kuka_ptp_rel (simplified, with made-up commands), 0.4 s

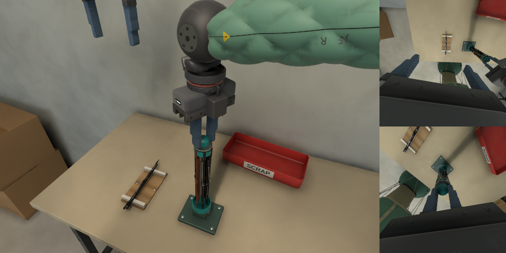R joints 125 23 -106 113 -61 78 13, 600 58 1027, 0 -1 -100, 93 -36 0, 26. L joints 146 54 -118 110 125 -98 50, 618 304 1196, 0 0 -100, 0 -100 0, 110. Torso joints 488. Camera 295 -122 1322, 65 46 -60, 57 -82 -2

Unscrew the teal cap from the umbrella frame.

R: PTP_REL {A1 -5.76, A2 1.04, A3 6.46, A4 0.05, A5 -3.94, A6 5.35, A7 -42.34}
R: GRIP(0.5)
L: PTP_REL {A1 0.05, A2 0.02, A3 0.02, A4 0.03, A5 0.02, A6 -0.03, A7 0.03}
